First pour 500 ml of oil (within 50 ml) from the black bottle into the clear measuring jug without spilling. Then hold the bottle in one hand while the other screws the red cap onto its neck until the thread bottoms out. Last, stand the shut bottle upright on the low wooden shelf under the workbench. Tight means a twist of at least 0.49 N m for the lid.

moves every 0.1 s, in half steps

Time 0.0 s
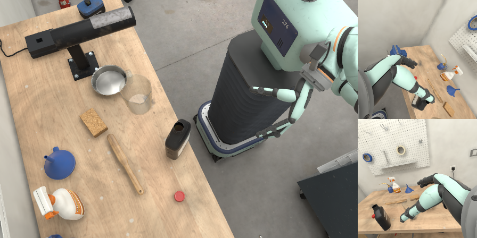C568 R505643421502551414401489491081t513490603i518589604m503590605e538644531 L543625304412548506483456588080t513510603i518411604m503411605e631629288

R503496501 L503496501
hold
R506496498495496498500
R511494491489488494500
R516488487482482488500e488528503
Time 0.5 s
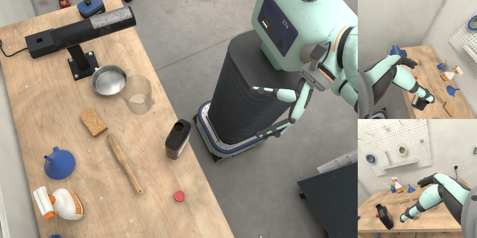C568 R506642419507548412401491487081t513490603i518589604m503590605e538645531 L543625304412548506483456588080t513510603i518411604m503411605e631629288

R521480483472476485500
R524470479463468483500e480546498 L503498501
R528456478452462479500e474552494
R526440480442460474500e463560485
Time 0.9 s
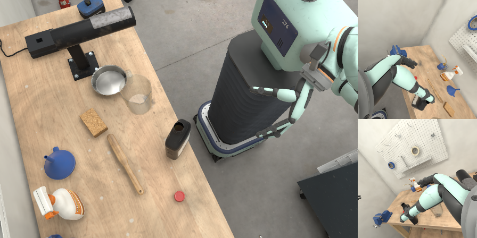C568 R512635415533520408406498466081t513490603i518589604m503590605e533654530 L543625305412548506483456588080t513510603i518411604m503411605e631629288

R520426485431460470500e453568474
R509414490421462466500e443568463
R489412494416466459500
R465422493418472449500e430554430
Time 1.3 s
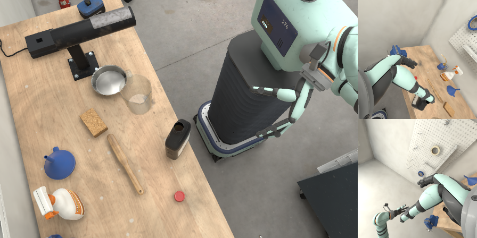C568 R514616412554459427419495442081t513490603i518589604m503590605e521667522 L543625305412548506482456588080t513510603i518411604m503411605e631629288

R442442481425482440500e425546418
R426470457439492432500e424528401
R423506424459502428500e425510388
R434542387484510429500e432490377
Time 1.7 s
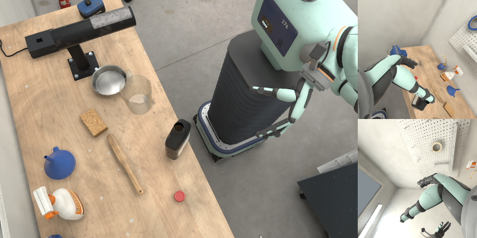C568 R497607404525412461423506436081t513490603i518589604m503590605e505674500 L543625305412548506482456588080t513510603i518411604m503411605e631629288

R459576359512516434500e441472373
R491602348536522446500e453456370
R521622353558526463500e467444369
R543630374572528481500e482434373
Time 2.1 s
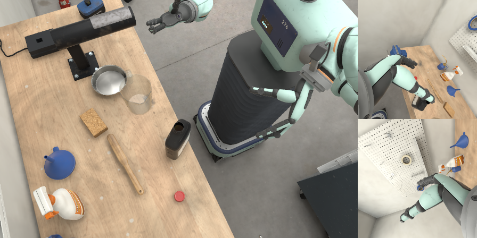C568 R493630370484421441424548455081t513489603i518589604m503590605e495667471 L543625304412548506482456588080t513510603i518411604m503411605e631629288

R553628402580530499500e494430381
R554616432583530518500e505428392
R546600459581528529500e515430405
R535580479576524538500e524436417
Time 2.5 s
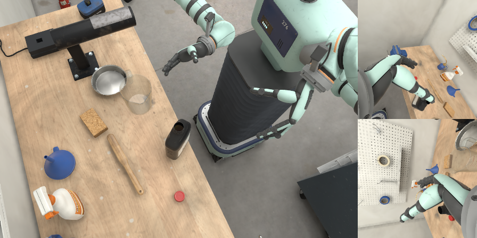C568 R503658353473464411413549506081t513489603i518589604m503590605e496652447 L543625304412548506482456588080t513510603i518411604m503411605e631629288

R524558495567522542500e526442431
R516540502555518540500e527452441
R509526505544514534500e525462455
R505516507533510527500e519472468
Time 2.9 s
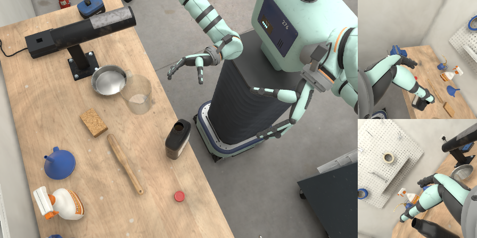C568 R507670352467494406406512533081t513489603i518589604m503590605e502642434 L543625304412548506483456588080t513510603i518411604m503411605e631629288

R505508507520508518500e511482480
R504502505509504507500
hold
hold
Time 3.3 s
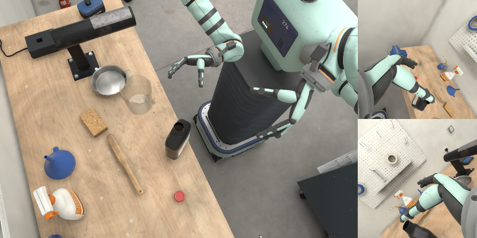C568 R507672352464501407407500536081t513489603i518589604m503590605e503639432 L543625304412548506483456588080t513510603i518411604m503411605e631629288

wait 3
R502494506
hold
hold
R502496504
hold
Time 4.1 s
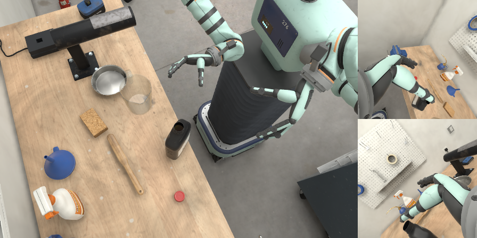C568 R507671353464500407407500536081t513489603i518589604m503590605e503639432 L543625304412548506483456588080t513510603i518411604m503411605e631629288

hold
R502502504 L502502504
R501512502e495522498 L499510503e495516498
R501522502e489540500 L499522503e490530496
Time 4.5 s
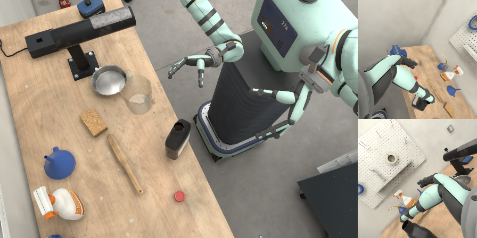C568 R507674353464501407407500536081t513489603i518589604m503590605e503641432 L543628304412548506483456588080t513510603i518411604m503411605e631630288

R499532503e487552499 L498532501e489540494
R499540503e486556497 L496538502e496540495
R501544502e485560495 L499544503e497542497
R501538502e485556495 L502538504e494542496
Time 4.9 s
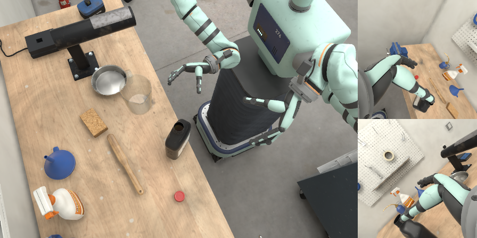C568 R507683352464501407407500536081t513489603i518589604m503590605e500654431 L542638304412548506482456588080t513510603i518411604m503411605e630639286

R502534504e486552497 L502532504e494538496
R502530504e486550497 L502530504501500497500e494536496
R502534504500500500500e485554495 L502534504e492540497
R502538504e482562494 L502538504500500500500e491546495
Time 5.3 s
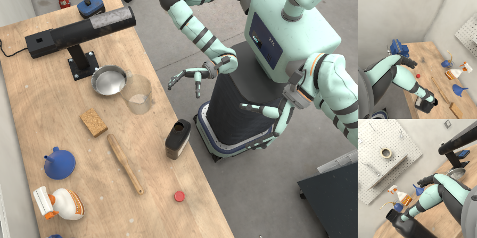C568 R507692353464501407407500536081t513489603i518589604m503590605e497666430 L542646304413549507482456588080t513510603i518411604m503411605e628648286

R501536502e483564496 L499534503e490546496
R501536502e482564494 L499534503e491544495
R502538504e482570494 L502538504e491548495
R503540503e482576494 L502540504e489550494
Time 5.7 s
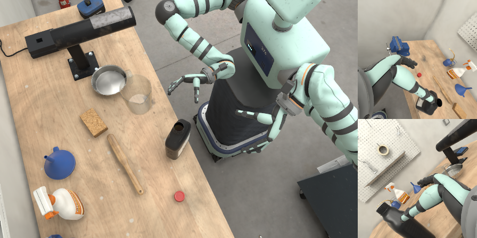C568 R506701352464501407407500536081t513489603i518589604m503590605e493681429 L542655304413548507482456588080t513510603i518411604m503411605e627658285

R503536501e484574494 L502536504e489546494
R501532502e484570494 L502532504e490542496
R502534504e482578494 L502534504e487544495
R505540502e485600495 L502538504e489548494
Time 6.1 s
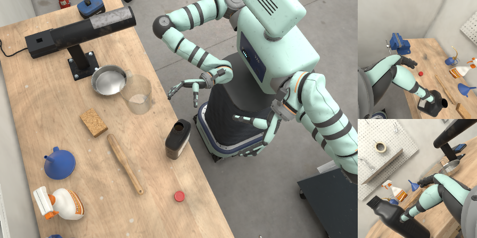C568 R506710352464501407407500536081t513489603i518589604m503590605e489699428 L542664304413548507482456588080t513510603i518411604m503411605e625669284

R504534500500498500500e490610496 L501534502e489544494
R503532503e495628498 L502532504e487544495
R502536506498500501500e500638496 L504534505e484550494
R502536506e504626490 L503534503e482552492
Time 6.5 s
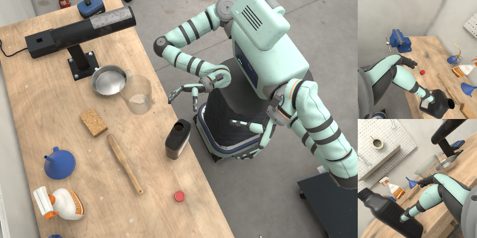C568 R506719352464502407407501536081t513489603i518589604m503590605e488728427 L542673304413548507482456588080t513510603i518411604m503411605e623679283

R503532503e506610484 L503532503e477552492
R503524503497500503500e507600480 L504524505e467552488
R506514504e508580477 L504514505e462544487
R506502504e507542486 L505504507498500501500e477524492
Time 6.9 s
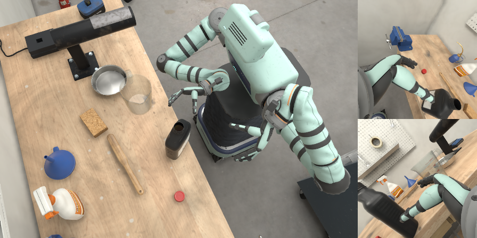C568 R507724353464501407407500536081t513489603i518589604m503590605e490752423 L542678304413548507482456588080t513510603i518411604m503411605e617690280

R506494504 L505496507e492506497
Le497498499
L502498506500500500500
hold
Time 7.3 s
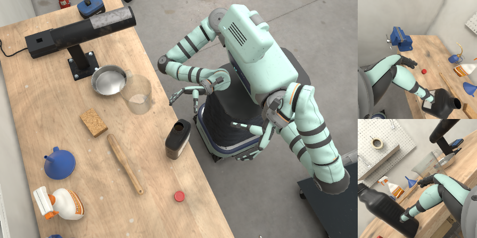C568 R507723353464500407407500536081t513489603i518589604m503590605e491754422 L543678304412548506483456588080t513510603i518411604m503411605e616691280

hold
R510502487498506501500
R520506470498514501500
R525508451500518500500
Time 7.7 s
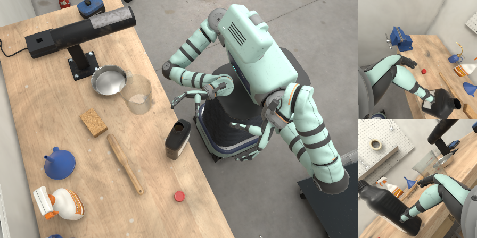C568 R510724348457500410410500543081t513489603i518589604m503590605e496758417 L543678304412548506482456588080t513510603i518411604m503411605e616691280

R523508441500518500500
R505508439498514501500e535496459
R484506442e507474475
R473502446e484458483
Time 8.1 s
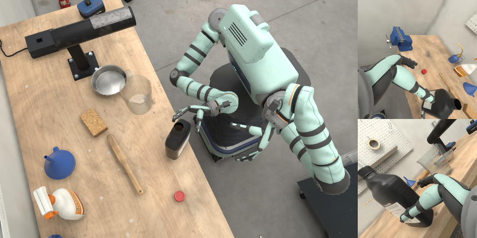C568 R509726334450499414414500550081t513489603i518589604m503590605e505757407 L543678304412548506482456588080t513510603i518411604m503411605e616690280

R469500450e477450486
R470500454e479450487
R475498461e486454488
R481498469e490464491
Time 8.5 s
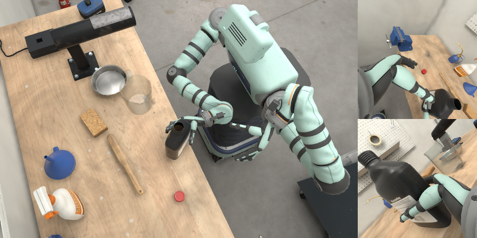C568 R503727323450499414414500550081t513489603i518589604m503590605e502748404 L543678304412548506482456588080t513510603i518411604m503411605e617690280

R485498480e492472492
R492498490
hold
hold
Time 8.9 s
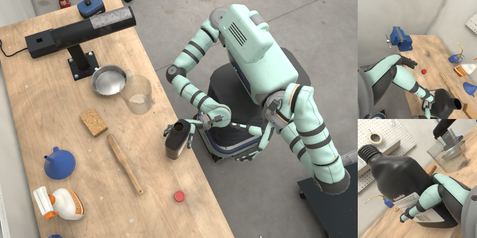C568 R502727321450499413413500550081t513489603i518589604m503590605e501744403 L543678304412548506483456588080t513510603i518411604m503411605e616690280

Ri500498501m500497500
Ri500495501m500495500
Rm500495500
Ri500495500m500495500
